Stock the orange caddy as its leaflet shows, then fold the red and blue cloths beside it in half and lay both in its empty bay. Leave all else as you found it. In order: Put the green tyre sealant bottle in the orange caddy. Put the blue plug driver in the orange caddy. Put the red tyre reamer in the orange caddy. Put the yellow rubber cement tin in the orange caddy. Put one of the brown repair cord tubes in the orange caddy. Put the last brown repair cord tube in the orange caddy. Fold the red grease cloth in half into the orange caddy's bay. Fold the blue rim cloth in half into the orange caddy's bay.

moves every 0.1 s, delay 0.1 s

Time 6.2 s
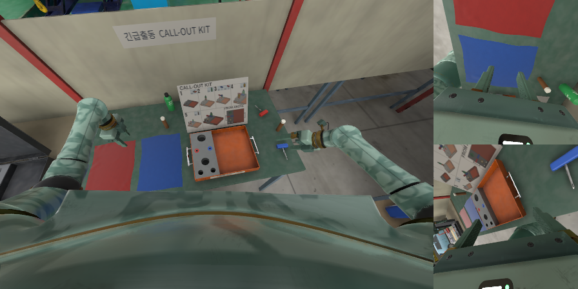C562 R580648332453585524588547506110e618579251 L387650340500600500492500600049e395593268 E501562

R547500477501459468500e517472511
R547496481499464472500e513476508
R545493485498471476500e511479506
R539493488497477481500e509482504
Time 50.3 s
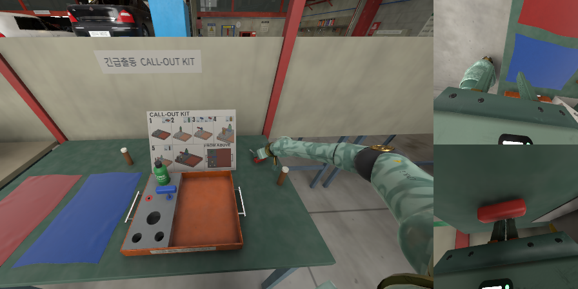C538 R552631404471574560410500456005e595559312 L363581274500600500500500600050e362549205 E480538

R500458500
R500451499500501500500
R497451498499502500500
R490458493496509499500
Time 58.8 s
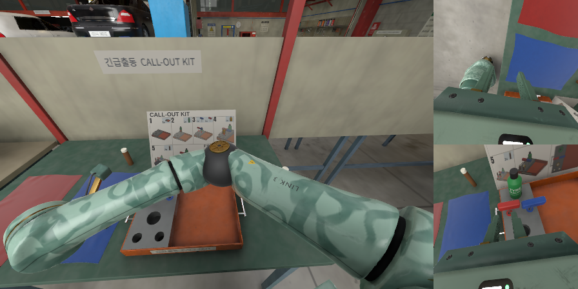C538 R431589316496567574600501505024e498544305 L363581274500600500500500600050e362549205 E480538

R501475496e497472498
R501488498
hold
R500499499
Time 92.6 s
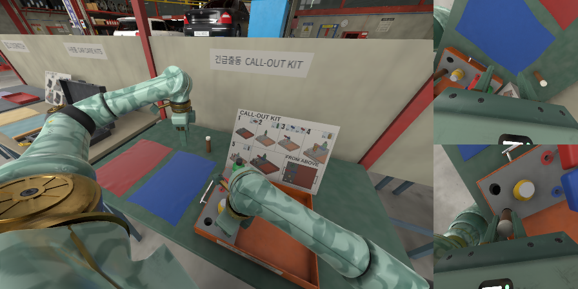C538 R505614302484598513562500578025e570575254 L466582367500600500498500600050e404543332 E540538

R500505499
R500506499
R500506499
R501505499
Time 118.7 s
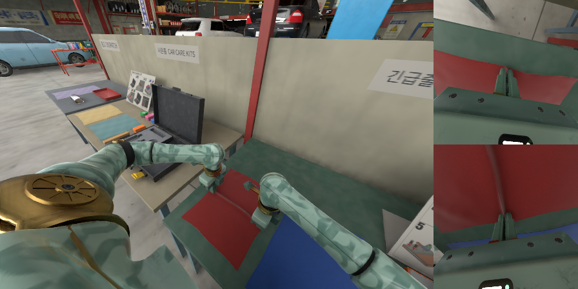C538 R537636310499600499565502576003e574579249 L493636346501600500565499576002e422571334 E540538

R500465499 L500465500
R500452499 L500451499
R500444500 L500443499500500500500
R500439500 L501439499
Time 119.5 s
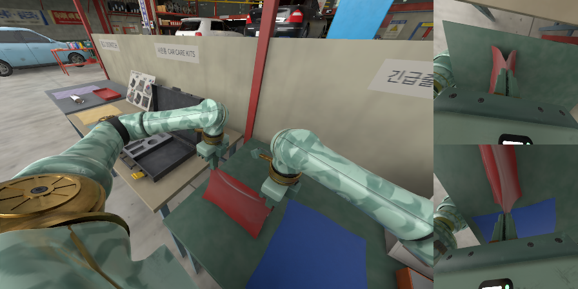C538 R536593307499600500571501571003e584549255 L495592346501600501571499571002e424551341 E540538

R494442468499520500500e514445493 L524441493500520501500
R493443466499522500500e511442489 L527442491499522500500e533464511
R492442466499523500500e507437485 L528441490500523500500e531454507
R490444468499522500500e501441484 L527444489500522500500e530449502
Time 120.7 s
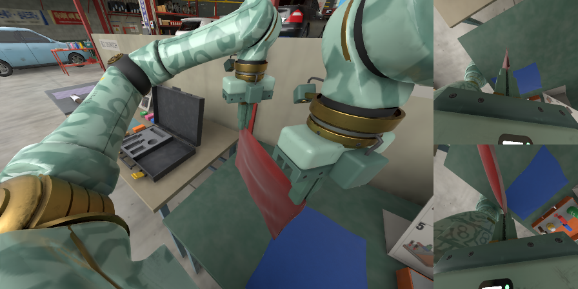C538 R530550285499600499597501523003e588506244 L515550338501600500597499524002e445518343 E540538

hold
B501498496
B502493485
L501499499 B505486469
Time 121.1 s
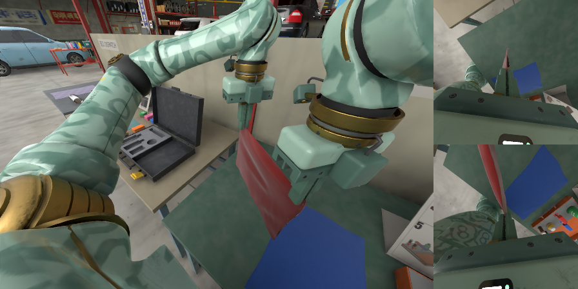C538 R530550285499600499597501523003e589506244 L515550338501600500597499523002e446518343 E540538

B507479454
B508473442
B509468433
B510465427
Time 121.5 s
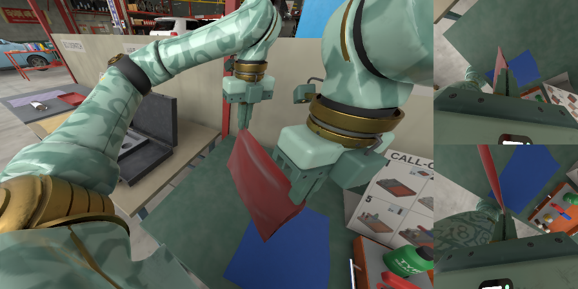C538 R530550285499600499597501523003e588507244 L515550338501600500597499523002e446518343 E540538

B510465425
B509466427
R499499499 B509469433
B508473442
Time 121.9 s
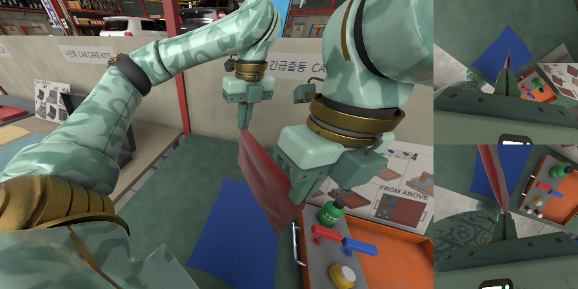C538 R530550285499600499597502523003e587507244 L514550338500600500597500523002e445518343 E540538

B507479455
L498500500 B504486470
B502493485
B503496491
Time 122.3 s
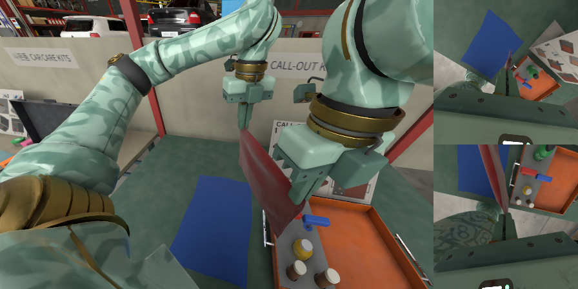C538 R530550285498600499597502523003e587507245 L514550338500600500597500523002e445518343 E540538

B507494484
B511489470
B515484457
B519479446
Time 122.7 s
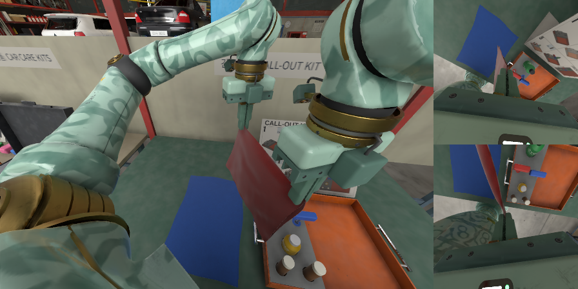C538 R530550285499600499597501523003e588506244 L515550338501600500597499523002e446518343 E540538

B521476438
B522475433
B523474431
B523474432
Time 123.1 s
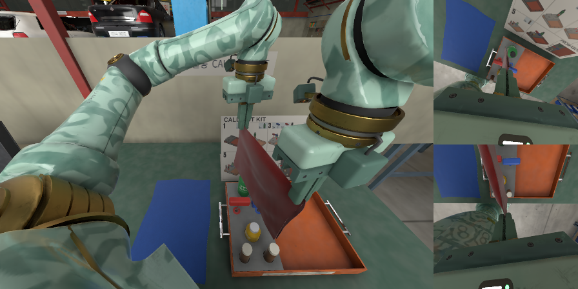C538 R530550285499600499597501523003e588506244 L515550338501600500597500523002e445518343 E540538

B522476435
B520479443
B517482453
B513486465
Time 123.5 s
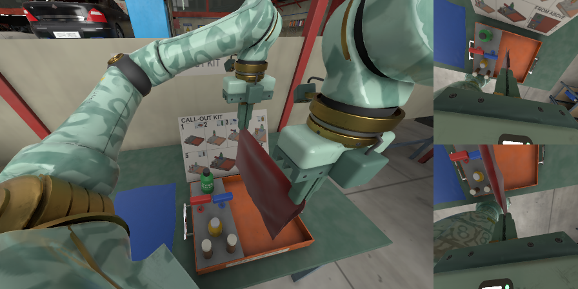C538 R530550285499600499597502523003e587506244 L514550338500600500597500523002e445518343 E540538

B508492478
hold
hold
hold
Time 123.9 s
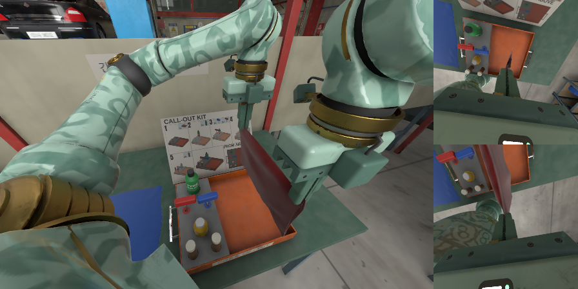C538 R530550285499600499597501523003e588506244 L515550338501600500597499523002e446518343 E540538

hold
hold
hold
hold
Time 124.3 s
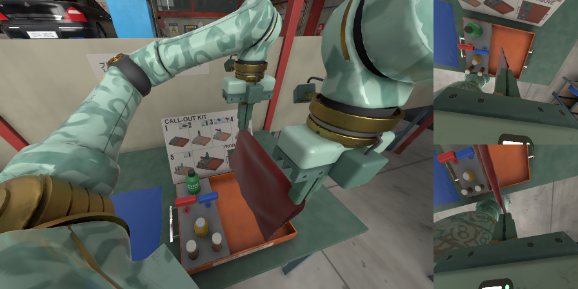C538 R530550285499600499597501523003e588506244 L515550338501600500597499523002e445518343 E540538

hold
hold
hold
hold
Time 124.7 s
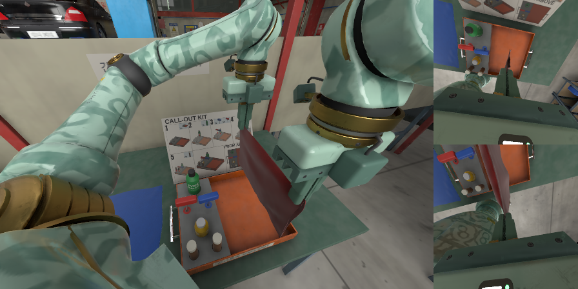C538 R530550285499600499597501523003e588506244 L515550338501600500597499523002e445518343 E540538

hold
hold
hold
hold
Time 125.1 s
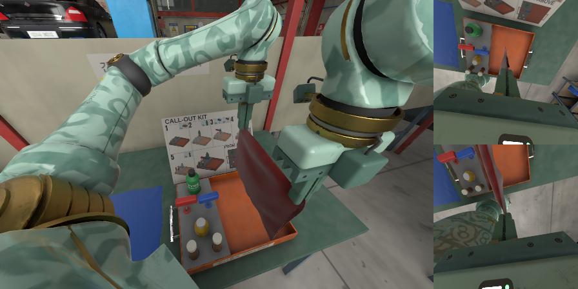C538 R530550285499600499597501523003e588506244 L515550338501600500597499523002e445518343 E540538

hold
hold
hold
hold
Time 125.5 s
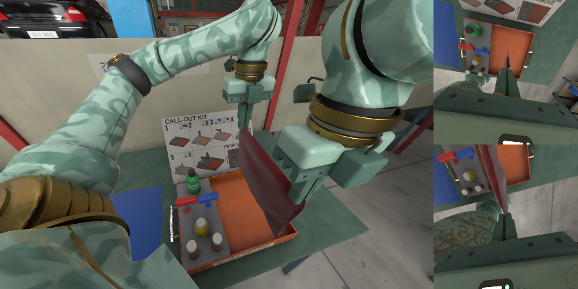C538 R530550285499600499597501523003e588506244 L515550338501600500597499523002e445518343 E540538

hold
hold
R493509504 L493509504
R485520510 L485520510
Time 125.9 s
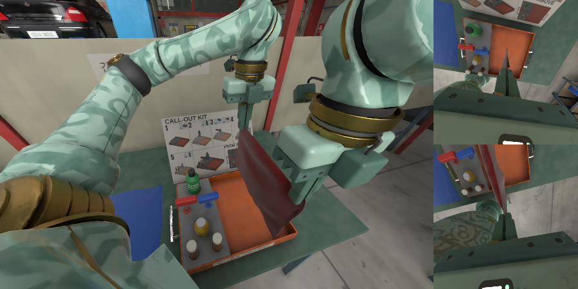C538 R529552286499600499597502523003e587507246 L514551339501600500597499523002e444519344 E540538

R475534517 L476534517
R469543521 L470543522
R467548520e476536528 L468548521e480521499
R469549517e477538524 L469549517e468535496
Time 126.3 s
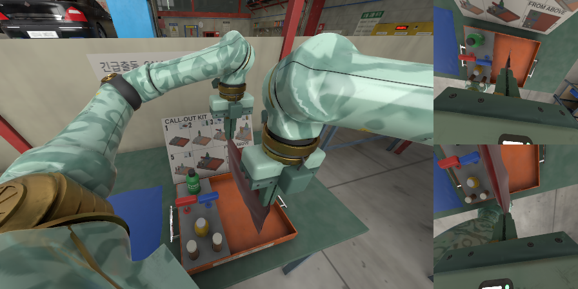C538 R518568293499600498597501523003e578518256 L503568347500600500597500523002e432530344 E540538

R476548508e484537517 L475547508e473536495
R482547501 L481547501e479529494
R491544498501500501500 L492543498
R501538500 L502537500
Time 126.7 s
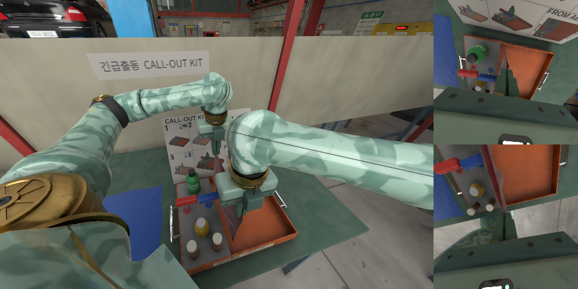C538 R510587296499600498597501523003e573532262 L495587349501600500597499523002e424542342 E540538

R513531503 L513530504
R523525506 L522524506
R528521507 L528521507501501500500
R530520507 L530520507
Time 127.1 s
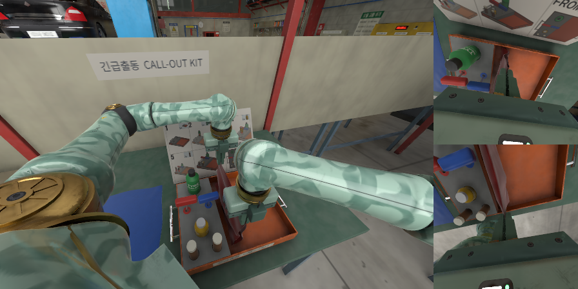C538 R518599298498600498597502523003e578541259 L503599351500600500597500522002e431548343 E540538

R529521507500500502500 L529522507500500502500
R528523508499500503500 L529523508499500503500
R527525508499500504500e515528486 L529525508499500504500
R527526508499500504500 L528525507500500504500
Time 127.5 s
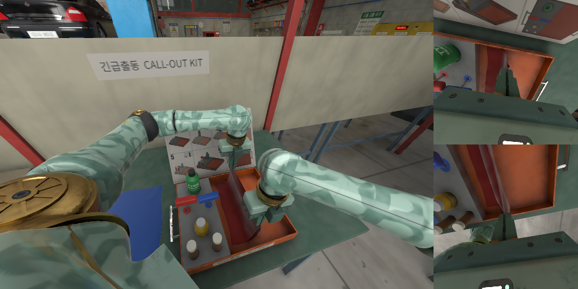C538 R530609301495600497597506523003e585550254 L515609354496600498597504522002e445554344 E540538

R526527507499501504500 L526526507500500504500
R524526506499501504500 L524526506500500504500
R521527505499500504500 L522527506500500504500
R519527505499500504500 L520527505500500503500
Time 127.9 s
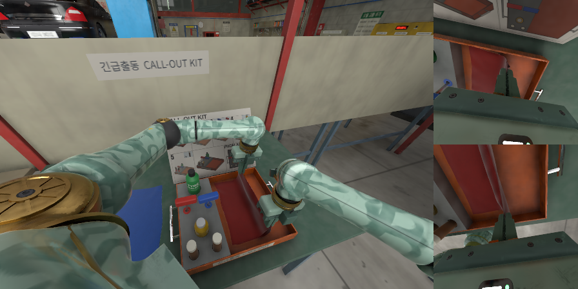C538 R540620304488599495597512522003e589560249 L525620357489599497597511522002e460560342 E540538

R518528505500500504500 L519527504499500503500
R517527505500500504500 L518526505499500503500
R514522503500500503500 L515522504500500503500
R510515502500500502500 L510515503501500502500
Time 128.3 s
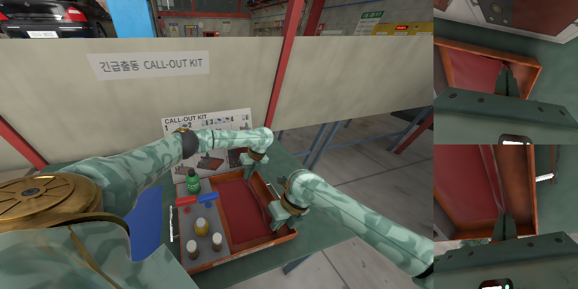C538 R547631306483598494596518522003e589568246 L532631359485599495596516522002e473565337 E540538

R505507501 L505506501
L502502500500500500500
hold
hold
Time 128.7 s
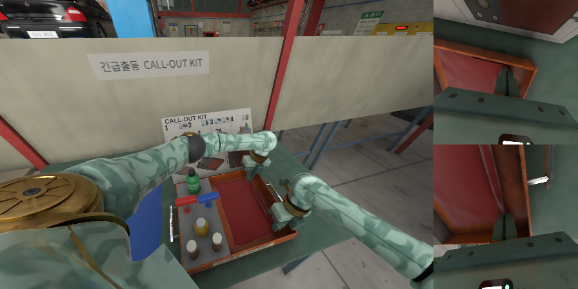C538 R549633306482598495596519522003e589569245 L534633360484599495596517522002e476566336 E540538

hold
hold
R500500500500500500517 L499499500500500500517
hold
hold
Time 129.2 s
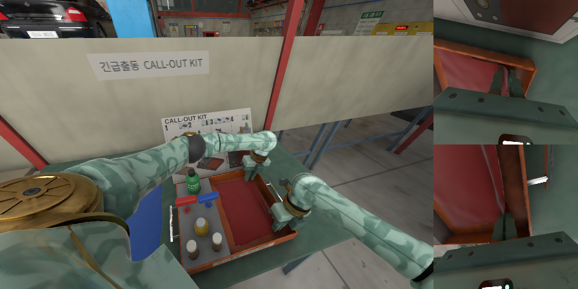C538 R549633306482598495596519522020e589569245 L534633360484599495596517522019e476566336 E540538

hold
R499496499 L500496499
R499491499 L500491499
R499482499 L500482500
R499470499500500499500 L499470499
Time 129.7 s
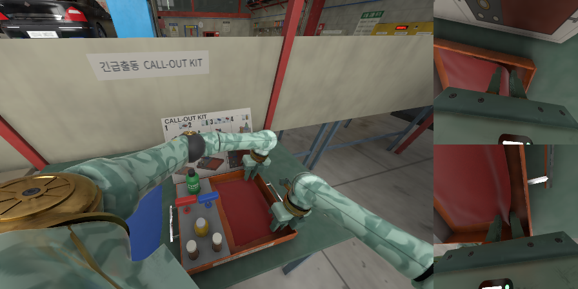C538 R549631306482598495596519522020e590567245 L534631360484599495596517522019e475564337 E540538

R497458499500500498530 L497458499501500498530
R493449498501500496500 L493449498501500496500
R490443497502500494500 L490443497501500495500
R488439496502500492500 L488439496501500494500
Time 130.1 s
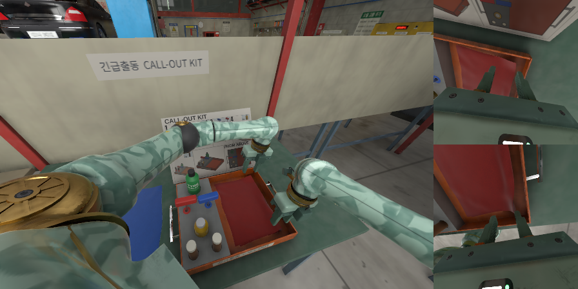C538 R547613306486599496596514522050e593553248 L532613359488599497597513522049e467555342 E540538

R487439496502500492500 L487438496501500493500
R487441496502500492500 L487440496501500493500
R489451496501500494500e491460506 L489451496501500495500
R493465497501500496500e492473504 L493465497501500497500
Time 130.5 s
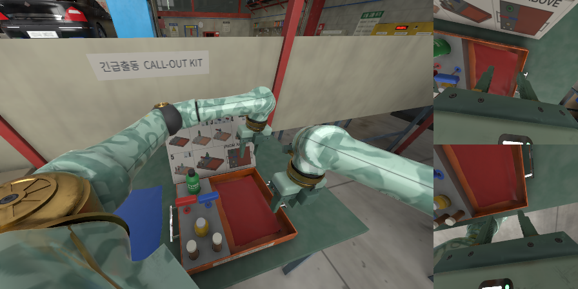C538 R542588305497600500597503523050e590534251 L527588358498600500597502522049e456543346 E540538

R496480499500500498500 L496480498
L499492499
R500498500
hold
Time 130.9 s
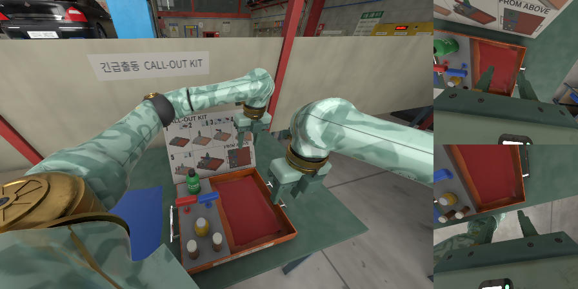C538 R540582304500600500597500522050e589530252 L525582358500600500598500522049e455540346 E540538

L500500499500500499500
hold
hold
B497501503
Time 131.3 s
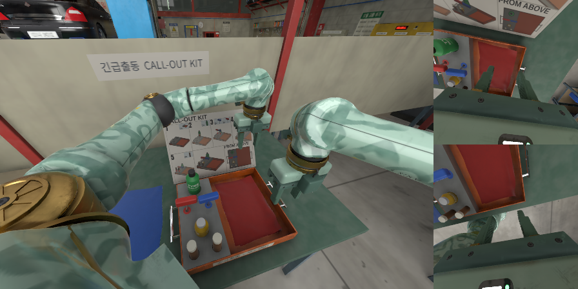C538 R541582304500600500597500523050e589530252 L525582357500600500598500522049e455541346 E540538

B489504515
L498498499 B478508531
B466512546
B456515559
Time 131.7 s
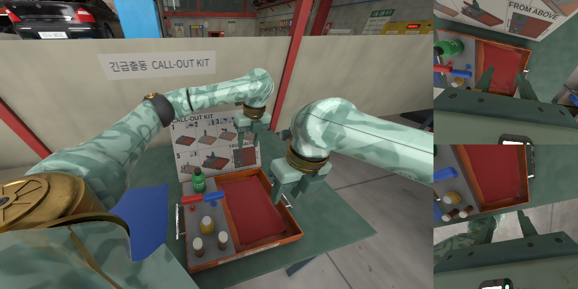C538 R540582304499600500597501523050e585530252 L525582357500600500597500522049e449540344 E540538

L497499498500500500500 B449516568
B446517573
L500499499 B446517572
B449517568
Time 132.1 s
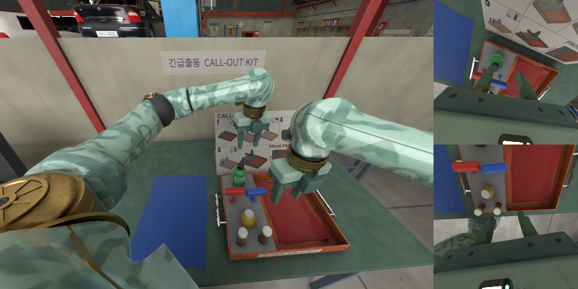C538 R541582304500600500597500523050e586530253 L525582357500600500597500522049e449540344 E540538

B456515560
B465512547
B476508532
L503500499 B489504515
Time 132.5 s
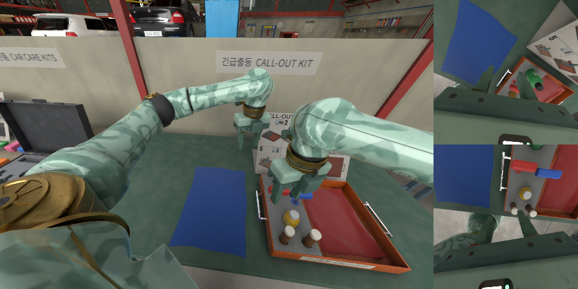C538 R541582304500600500597500523050e589530252 L526582358500600500598500522049e454541345 E540538

hold
hold
hold
hold
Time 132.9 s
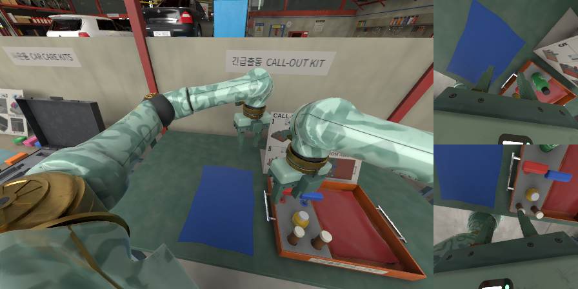C538 R540582304500600500597500523050e589530251 L525582357500600500598500522049e454540346 E540538

hold
hold
R503503502500497500500 L501502499500498500500
R504507506500493500500 L499504497500495500500
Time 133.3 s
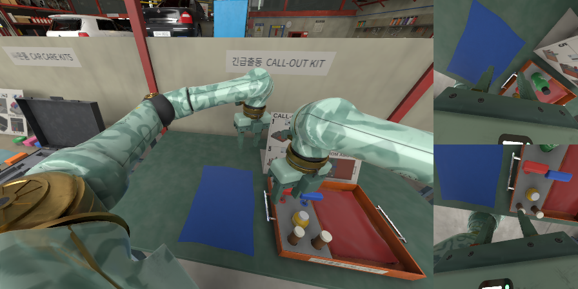C538 R541582304500600500597500523050e589531252 L525582357500600500597500522049e455540346 E540538

R502516514500485500500 L489511493500488500500
R497525522500475500500 L476519489500481500500
R490534528500467500500 L462525485500474500500
R486538530501463500500 L453528482500470500500
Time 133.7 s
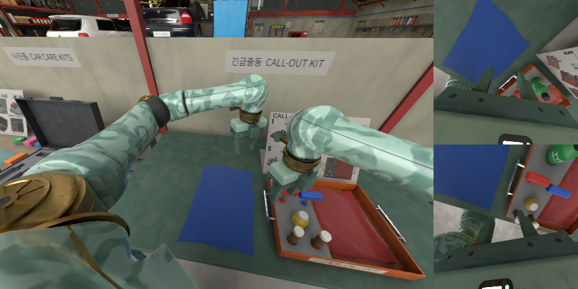C538 R541590311500600499588501548050e583542256 L519588354500600500591500542049e445543346 E540538

R486541529501461500500 L449531481500468500500
R487543527501461500500 L450534481499468500500
R488543525501463500500 L452536482499468500500
R488540523501466500500 L453538483500468501500
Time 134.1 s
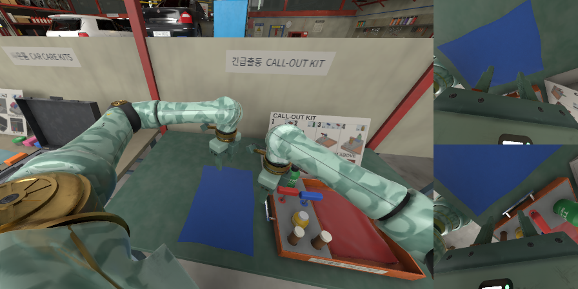C538 R536608323499600499550502587050e569557261 L499601347501600500563499578049e424546342 E540538

R491530517502473499500 L455537483500469501500
R494519511502483499500 L459534485500473500500
R498509505502492500500 L470525488499480500500
R499503502501497500500 L481516492499487500500
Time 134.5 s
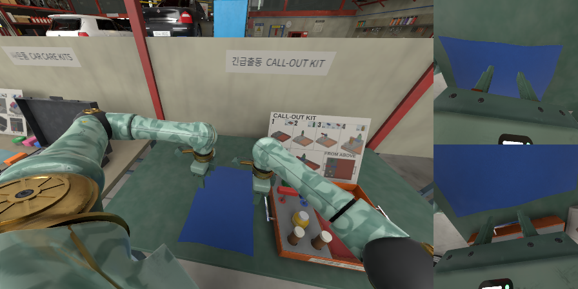C538 R533619329500600499519501598050e560562263 L481616341500600501526499597049e409548335 E540538

L491507496500494500500
R500499500 L497502499500498500500
hold
hold
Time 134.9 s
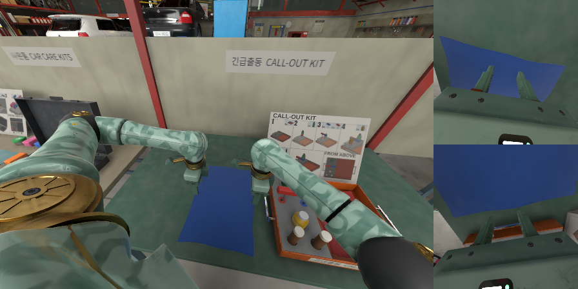C538 R533620330500600500517500598050e560562263 L478619339500600500517500598049e407548333 E540538

hold
hold
R499499500
hold
hold
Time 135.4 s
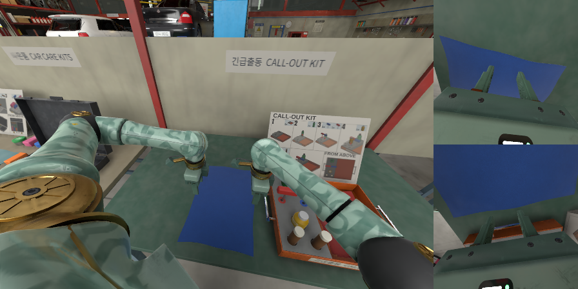C538 R533619330500600500517500598050e560562263 L478619339500600500517500598049e407548333 E540538

hold
R500505501 L499505500
R499515502499501500500 L498514501
R499526503 L497525502501501500500
R500529504499501500500 L496534504501502500500
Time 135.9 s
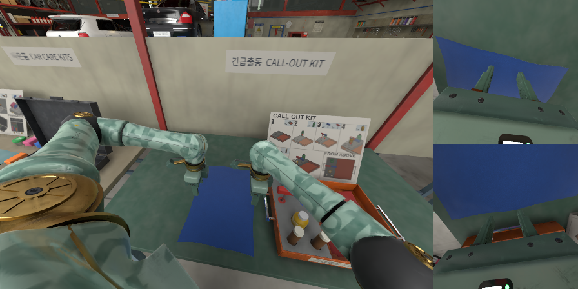C538 R533625331500600499518501598050e556564263 L477625340500600500518500598049e408550334 E540538

R500518502 L497530503
L498515501
hold
R501499500 L500499499
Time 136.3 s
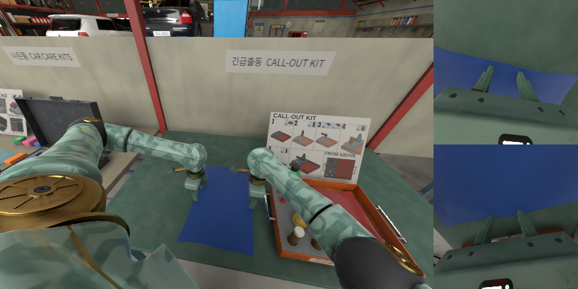C538 R532630331500600498519502598050e552565263 L477633341500600500519500598049e409553334 E540538

hold
hold
R500500499
R500501499 L500501499
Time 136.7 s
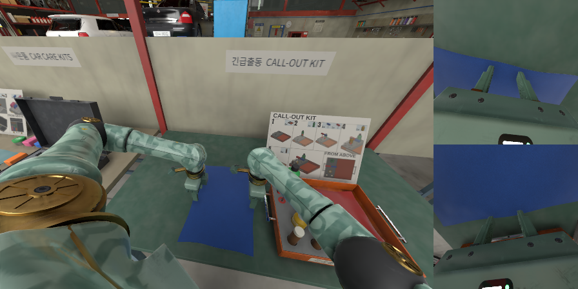C538 R533630331500600498519502598050e552565263 L477633341500600501519499598049e409553334 E540538

R500503499 L500502500
R500503499 L500503500
R500502499
L500501499
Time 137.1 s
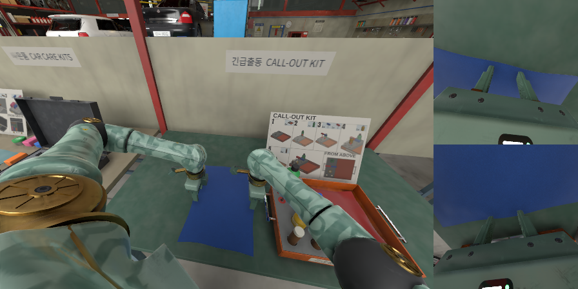C538 R533631331500600498519502598050e552565263 L477634341500600501519499598049e409553334 E540538

hold
hold
R500500500
hold
hold
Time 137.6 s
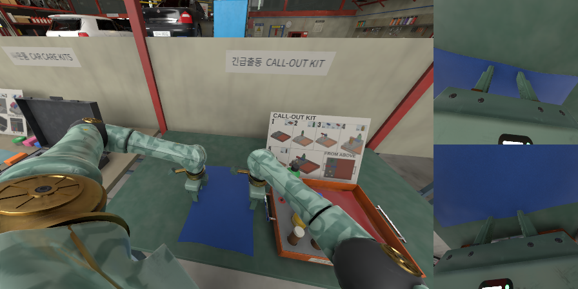C538 R533631331500600498519502598050e552565263 L477634341500600501519499598049e409553334 E540538

R499500499
R500501499 L500501500
R500502499 L500502500
R500503499 L500503499
L499502499
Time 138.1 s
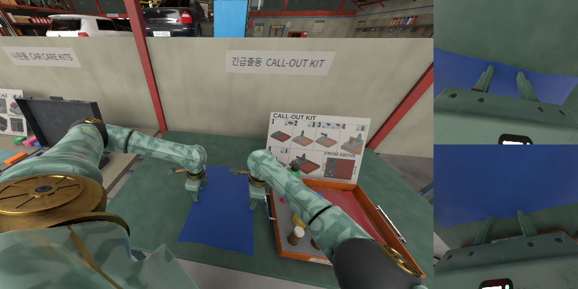C538 R533632331500600498519502598050e552566263 L477635341500600501519499598049e409553334 E540538

R500501499
hold
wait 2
R500500500 L500500500
R500501499 L500501500
